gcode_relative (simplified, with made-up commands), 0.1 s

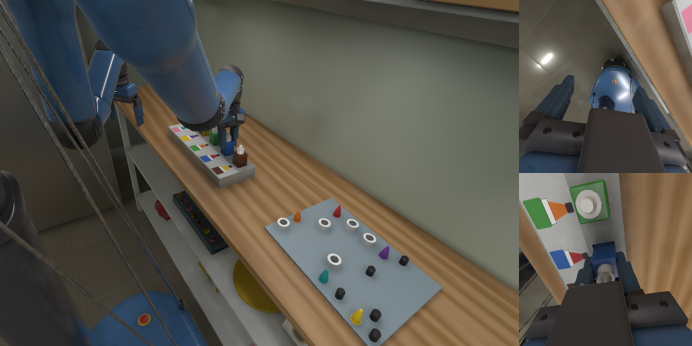R 479 197 80, 0 1 -100, 100 -1 0, 35. L 227 449 116, 2 4 -100, 66 -75 -1, 94. Base. Camera 14 -504 555, 55 61 -57, 79 -61 10

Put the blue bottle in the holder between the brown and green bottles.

T1 G91 G1 X-0.4 Y0.1 Z-1.6 A0.0 B0.0 C0.0 S30.2
